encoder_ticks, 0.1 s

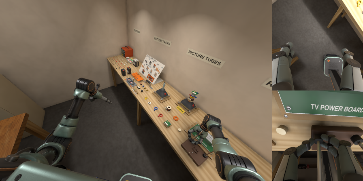R joints 31 20 40 26 -91 117, 476 -378 53, -25 23 -94, -69 -72 1, 15, tips 0 -16 144, 12 17 146, -12 15 146. L joints 18 29 107 28 -105 97, 538 366 302, 31 2 -95, -1 -100 -3, 126, tips 0 75 145, 12 -74 147, -12 -74 147. Torso joints 887. Base. Head 11 43. Camera 135 16 853, 71 13 -69, 18 -98 0
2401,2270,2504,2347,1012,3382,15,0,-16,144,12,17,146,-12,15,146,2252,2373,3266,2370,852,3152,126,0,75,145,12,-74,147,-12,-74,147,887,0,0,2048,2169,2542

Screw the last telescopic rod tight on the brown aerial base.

2309,2316,2621,2488,1054,3692,0,0,-4,139,12,6,142,-12,5,142,2253,2373,3266,2369,852,3152,126,0,75,145,12,-74,147,-12,-74,147,887,0,0,2048,2169,2542
